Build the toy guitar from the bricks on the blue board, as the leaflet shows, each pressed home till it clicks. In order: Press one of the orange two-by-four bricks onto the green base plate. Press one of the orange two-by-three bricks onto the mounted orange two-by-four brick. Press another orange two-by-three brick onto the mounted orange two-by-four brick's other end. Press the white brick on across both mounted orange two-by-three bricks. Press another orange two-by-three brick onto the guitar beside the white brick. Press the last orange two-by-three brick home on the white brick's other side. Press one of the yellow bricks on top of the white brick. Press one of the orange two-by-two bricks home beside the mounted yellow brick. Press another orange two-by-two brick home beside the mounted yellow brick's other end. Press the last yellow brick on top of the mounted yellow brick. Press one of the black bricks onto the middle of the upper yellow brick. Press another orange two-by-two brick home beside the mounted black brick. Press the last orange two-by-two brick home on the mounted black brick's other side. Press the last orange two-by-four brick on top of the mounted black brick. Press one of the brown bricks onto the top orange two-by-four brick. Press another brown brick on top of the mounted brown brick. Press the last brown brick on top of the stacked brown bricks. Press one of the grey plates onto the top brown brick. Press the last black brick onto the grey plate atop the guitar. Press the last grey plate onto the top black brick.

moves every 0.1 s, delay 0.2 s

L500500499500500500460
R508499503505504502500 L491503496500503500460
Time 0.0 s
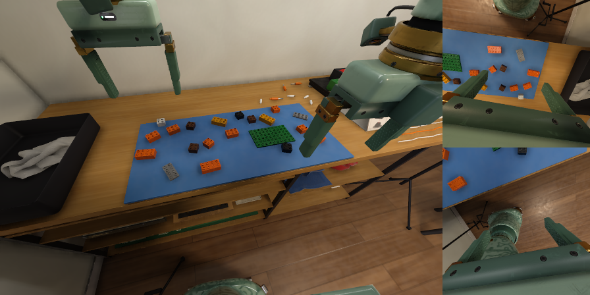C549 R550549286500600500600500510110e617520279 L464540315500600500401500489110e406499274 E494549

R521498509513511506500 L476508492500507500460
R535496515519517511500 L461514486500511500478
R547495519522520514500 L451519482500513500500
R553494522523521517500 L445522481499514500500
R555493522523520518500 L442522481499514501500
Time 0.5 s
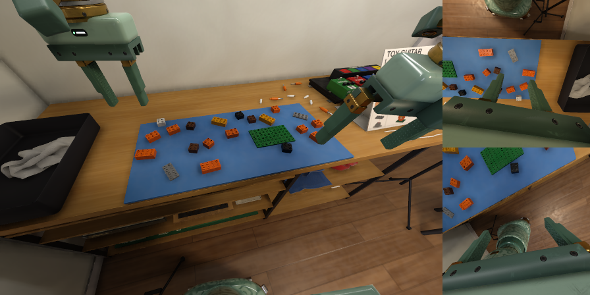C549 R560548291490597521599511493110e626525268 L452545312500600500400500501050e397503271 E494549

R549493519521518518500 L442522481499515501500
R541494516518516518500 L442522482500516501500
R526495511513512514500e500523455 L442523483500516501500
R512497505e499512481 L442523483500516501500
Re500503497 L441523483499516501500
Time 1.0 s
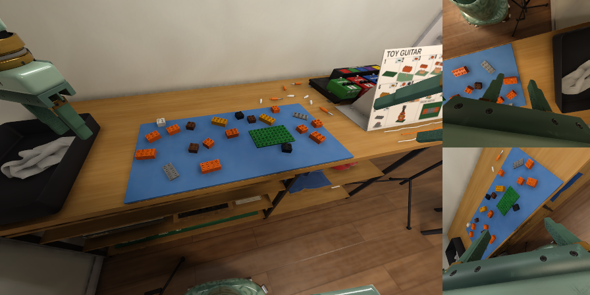C549 R585546301475577559583548473110e639542226 L422557302500600500404500528050e375519254 E494549

L441523482499516501500
L443521478500516501500
L445517472500515501500
L448513464500514501500
L452510458500514500500
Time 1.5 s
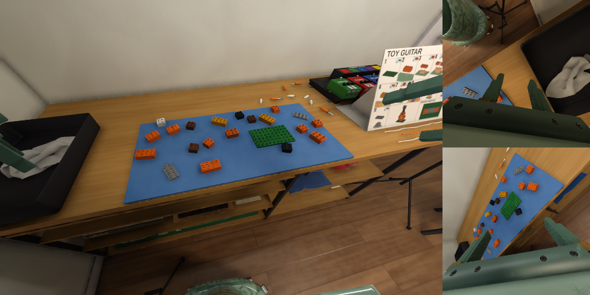C549 R586545302474574562581551472110e638545221 L392568292500600500416500554050e364533232 E494549

L459507458499513501500
L467504463499512501500
L479503476499509501500
L491501490
L498500498
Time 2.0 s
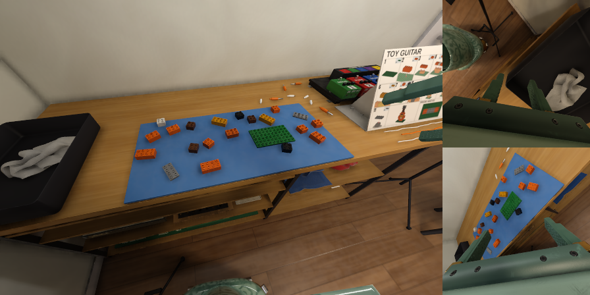C549 R586545302474574562581551472110e638545221 L371573273500600499431500572050e362541207 E494549

L500500500500500500500
hold
hold
hold
R500497499e499488489 L500495499e501490498
R500489498501500500500e498464476 L500483501503500500500e501473493
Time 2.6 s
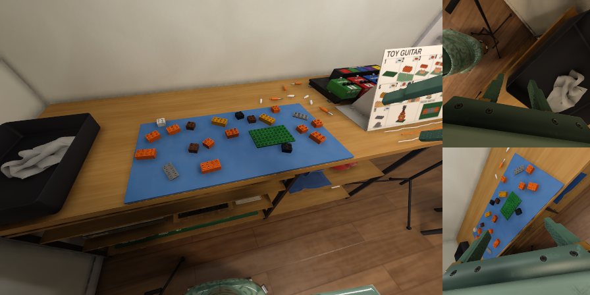C549 R586545302474574562581551472110e638544221 L370573271499600499432500573050e363541204 E494549

R501481497e496444469 L500475501e502461491
R501479498e494438471 L500481498500500500500e503454492
R500485501e492444477 L500491498497500500500e504451494
R499494503499500501500e492458484 Le507451496
Re494477491 L501500501e506467499
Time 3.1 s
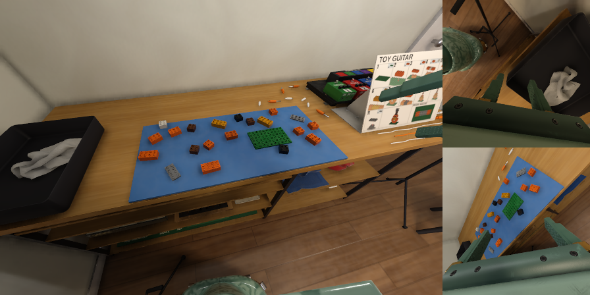C549 R586545305475574562581551473110e636531215 L369571275499600501432499573050e363534204 E494549

Le503487500
hold
L500500499
hold
B502496498
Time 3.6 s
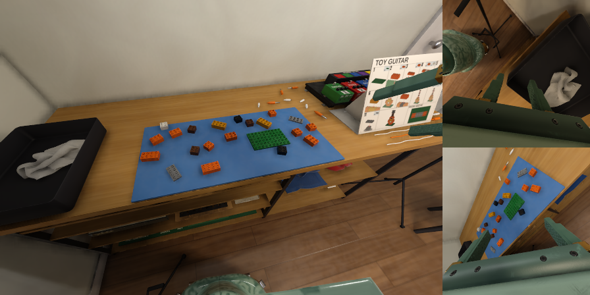C549 R586546307474574562581552472110e634522211 L369573276499600499432500573050e365523204 E494549

B505488495
B510477491
R503501501500500500500 B514467487
B518459483
B521452480
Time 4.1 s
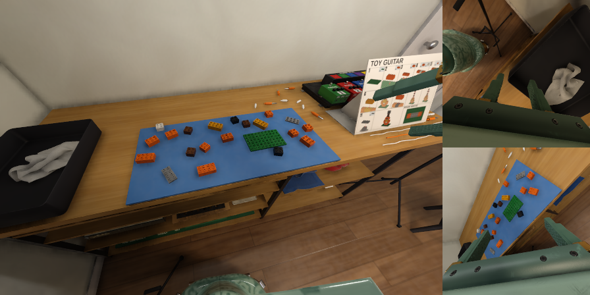C549 R586546307474574562581551472110e635522211 L369574276500600500432500573050e366523204 E494549

B523446478
B525441476
B526437474
B527435473
B527436473
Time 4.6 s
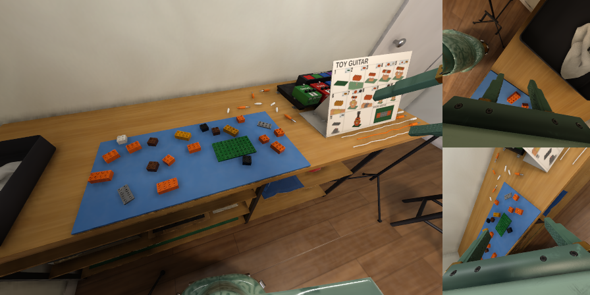C549 R586546307474574562581551472110e634522211 L369574276499600499432500573050e365523204 E494549

B526438474
B525441476
B523446478
B520453481
B517460484
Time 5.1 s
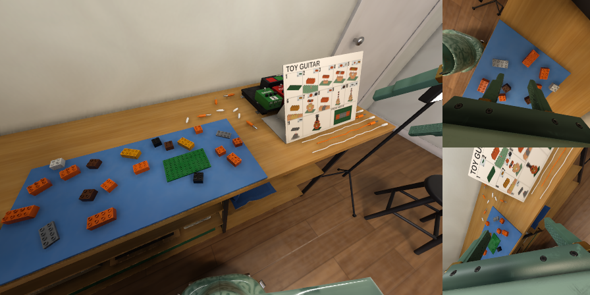C549 R586546307474574562581551472110e634522211 L369573276499600499432500573050e365523204 E494549

B514469487
B510478491
B505488495
hold
hold
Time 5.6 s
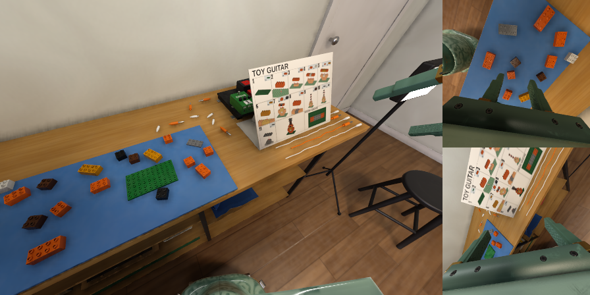C549 R586546307474574562581552472110e633522211 L369573276499600499432500573050e364523204 E494549

hold
hold
hold
hold
hold
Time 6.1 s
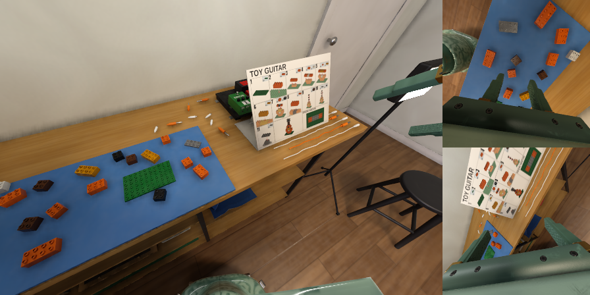C549 R586546307474574562581551472110e634522211 L369574276499600499432500573050e365523204 E494549

hold
hold
E508500
E530500
E562501
E596501
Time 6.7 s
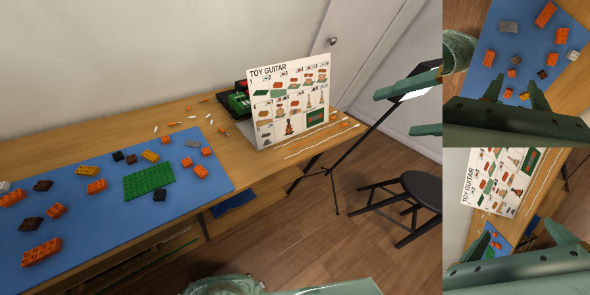C549 R586546306475574562581551472110e634522210 L369573277499600499432500574050e365523205 E494549

E622501
E636501
E634502
E617502
E587501
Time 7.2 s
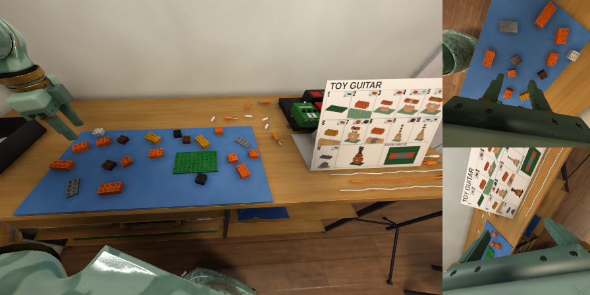C549 R613546257506574567559551438110e611522150 L407573331499600500474500597050e370523270 E521549

E551500
hold
hold
hold
hold
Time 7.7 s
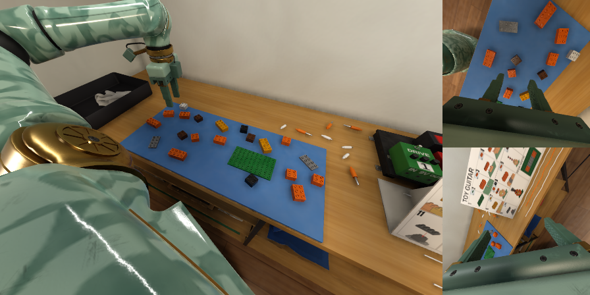C549 R615546206534574558526551418110e567522110 L460573361499600500518500598050e400523321 E547549

hold
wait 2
Le500510503
Le499520505
Le500519505
Le500516504
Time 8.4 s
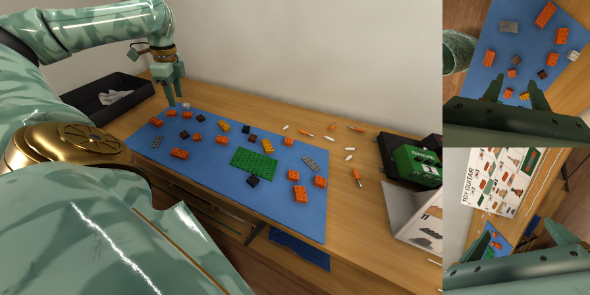C549 R615546205535574557526551418110e566522110 L462573362499600500519500598050e401524323 E547549

Le501515504
Le502513504
Le501511503
Le500510502
hold
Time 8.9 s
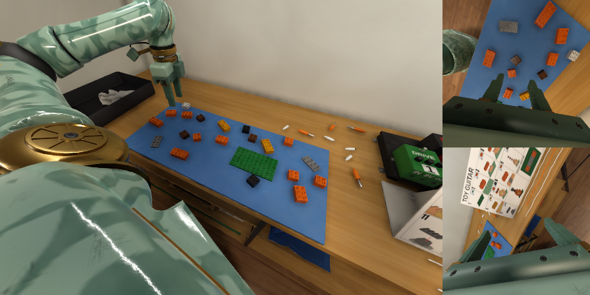C549 R614545205535574557526551418110e566522110 L462573361499600500519500598050e401533325 E547549

Le501509503
hold
Le501507503
hold
L500499500
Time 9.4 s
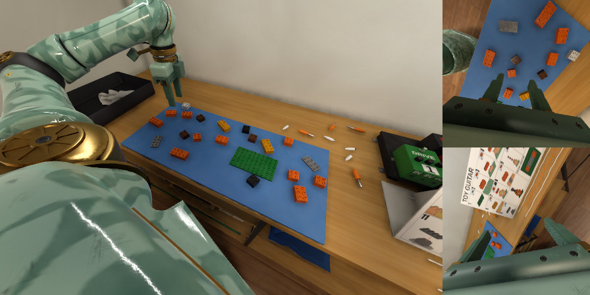C549 R614546205535574557526551418110e566522110 L462573361499600500519500598050e402537326 E547549

hold
hold
L488509506500504500500
L476519513500508500500
L465527519500510500500
L460532522500511500500e486508485
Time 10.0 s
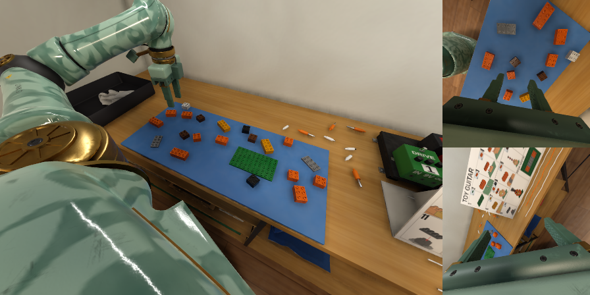C549 R614546205535574557526551418110e566522110 L459576363499600500523500597050e401538325 E547549

L457534524500511500500e488510486
L456535525501512499500e491508489
L456536525501512500500
L458535524501512500500
L466533519501510500500
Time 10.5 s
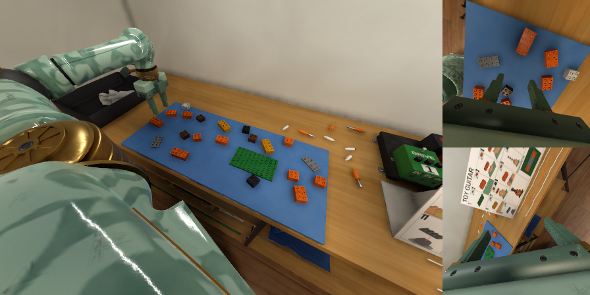C549 R615546205535574557526551418110e566522110 L438594375500600499542501591050e395542318 E547549

L476528514501509500500
L487517507
hold
L499500500
hold
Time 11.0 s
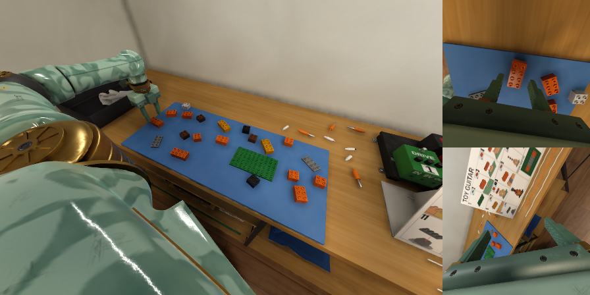C549 R615546205535574557526551418110e566522110 L424607383500600500555500584050e395543318 E547549

L500501500
L501511500500501500500
L501520501
L501519501
L500513500
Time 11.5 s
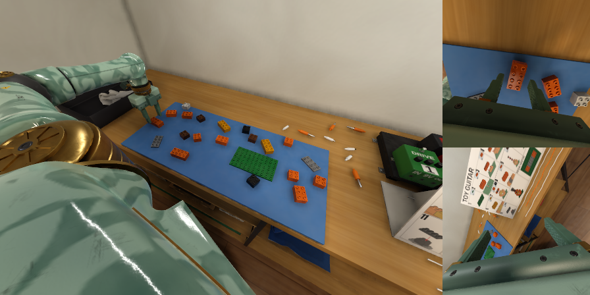C549 R615546205535574557526551418110e566522110 L424610383500600500555500583050e395543318 E547549

L500506499
hold
L500500500
hold
L500500500500500500460
L500499500500500500460
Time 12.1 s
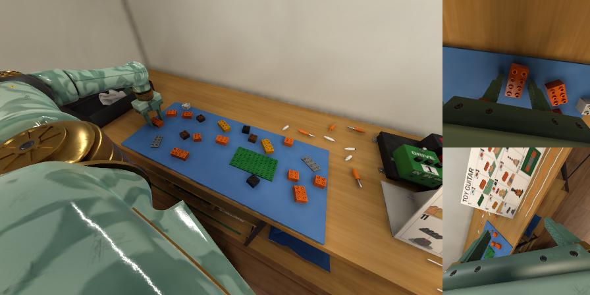C549 R615546205535574557526551418110e566522110 L424615383500600500555500583050e396543319 E547549

L500499500500500500464
hold
L501498499
L509488495e498504498
L519478490500499500500
L535479482
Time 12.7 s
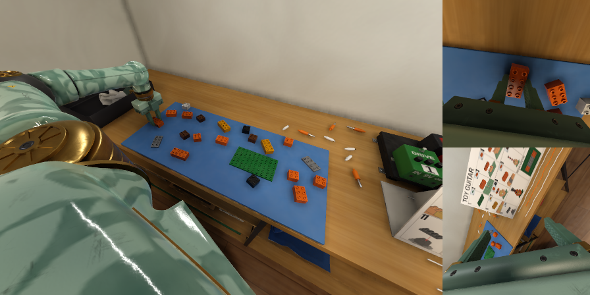C549 R615546205535574557526551418110e566522110 L425615383500600500555500583031e396543319 E547549

L548487475500499500500
L555494472500498500500
L557496471
L557497470499498499500
L557498469
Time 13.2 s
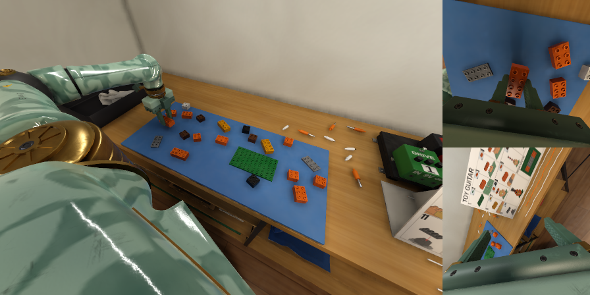C549 R615546205535574557526551418110e566522110 L444607373499600501553499584031e396542320 E547549

L558499468499498500500
L558500469
L557500469500498500500
L557500470500498499500
L557500469e544499527
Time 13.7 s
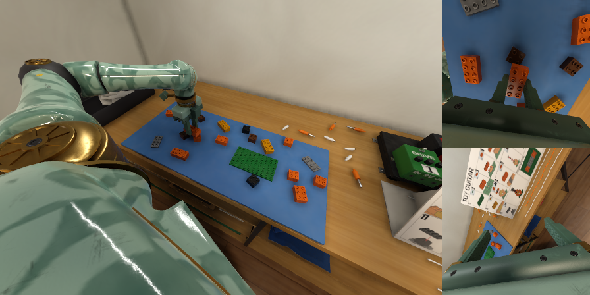C549 R615546205535574557526551418110e566522110 L474606357499600501551500586031e408542331 E547549

L557500469499499499500e552494526
L557499470500498499500e556494523
L557499470500498500500e558497519
L557500469499498500500e561498514
L555501470
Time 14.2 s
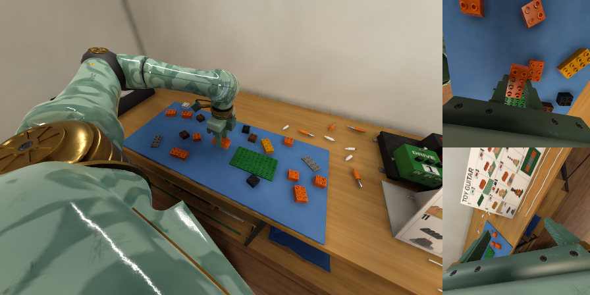C549 R614545205535574557526551418110e566522110 L503606341499600501548499588031e432540344 E547549

L546507475500499499500
L534511482500499499500
L518509490
hold
hold
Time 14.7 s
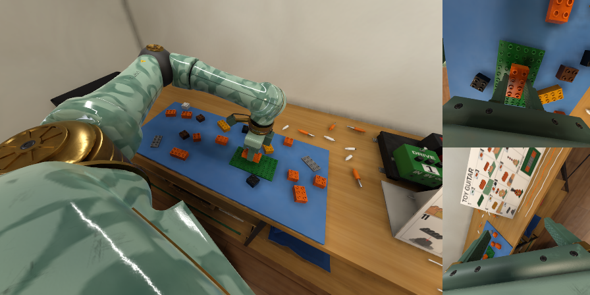C549 R614545205535574557526551418110e566522110 L529609327498600501546500589031e461540348 E547549

hold
hold
hold
L500506500500499500500
L501512500
L501510501
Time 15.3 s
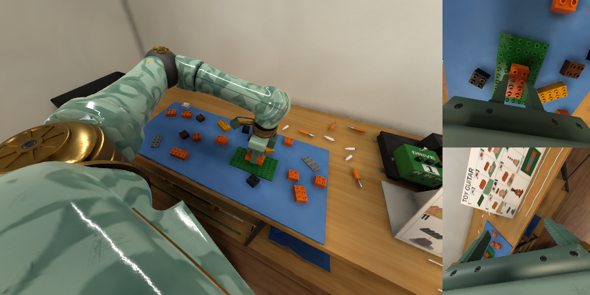C549 R614545205535574557526551418110e566522110 L530609326499600501546500589031e463541348 E547549

L499503502
L498501501500500499500
L498502499
L499507499
L500512499
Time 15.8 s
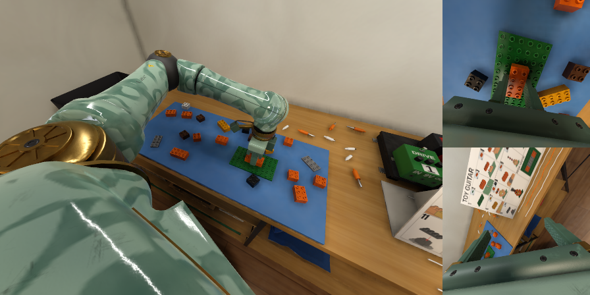C549 R614545205535574557526551418110e566522110 L530613327499600500545500589031e463543348 E547549

L500513499
L500510500
L499505500
L499502500
L499501499
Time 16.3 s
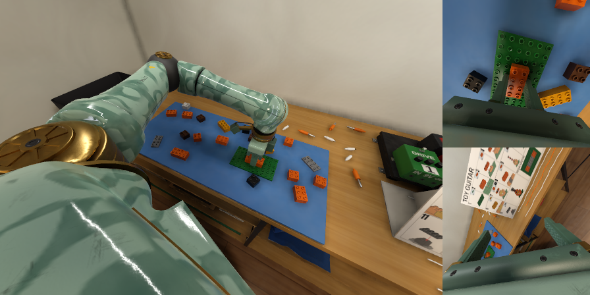C549 R615545205535574558526551418110e566522110 L531614327500600501545499589031e464544348 E547549

hold
hold
L500501500500500500520
hold
hold
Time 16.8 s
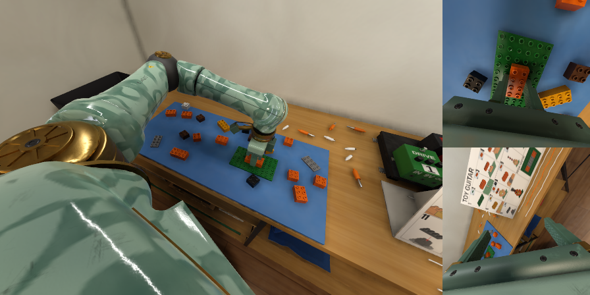C549 R614545205535574557526551418110e566522110 L531614326500600501545499589031e463544348 E547549

L499499499
L498497500
L491485505500499500500
L481475512500498500500
L464478522500496500500
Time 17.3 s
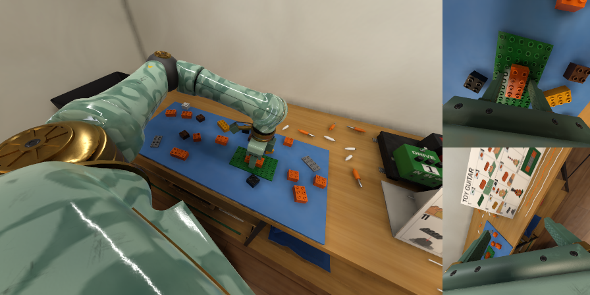C549 R614545205535574557526551418110e566522110 L530613327500600501545500589051e463544348 E547549

L449488531500495500500
L441495536500494500500
L441498537500493500500
L443499539500493501500
L445499543500493501500
